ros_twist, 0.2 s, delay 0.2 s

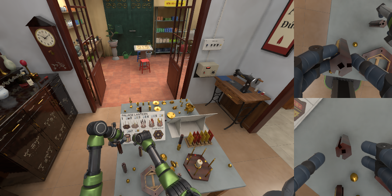R 620 -8 964, 14 -11 -98, -62 -78 0, 49, tips 0 -34 145, 12 33 147, -12 33 147. L 542 129 1156, 17 1 -98, 9 -100 0, 17, tips 0 17 145, 12 -15 146, -12 -20 146. Base. Head -6 38. Camera 121 -9 1841, 78 -9 -62, -11 -99 0

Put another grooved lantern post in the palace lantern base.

right_twist: {linear: {x: 0.003, y: -0.004, z: -0.081}, angular: {x: -0.01, y: 0.01, z: 0.01}}
right_gripper: {position: 0.037}
right_thumb: {thumb_x: 0.000, thumb_y: 0.010, thumb_z: 0.000}
right_index: {index_x: 0.000, index_y: -0.013, index_z: 0.000}
right_middle: {middle_x: 0.000, middle_y: -0.013, middle_z: 0.000}
left_twist: {linear: {x: 0.000, y: 0.000, z: 0.000}, angular: {x: 0.00, y: 0.00, z: 0.00}}
left_gripper: {position: 0.002}
left_thumb: {thumb_x: 0.000, thumb_y: 0.000, thumb_z: 0.000}
left_index: {index_x: 0.000, index_y: 0.000, index_z: 0.000}
left_middle: {middle_x: 0.000, middle_y: 0.000, middle_z: 0.000}
cmd_vel: {linear: {x: 0.000, y: 0.000}, angular: {z: 0.00}}
head: {pan: 0.00, tilt: 0.00}
